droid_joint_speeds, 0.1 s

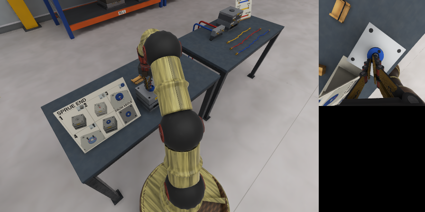R joints 35 27 26 74 0 53 -155, 581 -380 167, 0 -1 -100, -86 -51 0, 5. Torso joints 244. Camera 28 129 909, 41 -46 -79, -75 -66 0

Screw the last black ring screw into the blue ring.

[0.00, 0.02, -0.01, -0.02, -0.01, 0.02, 1.57, 1.00, 0.000]
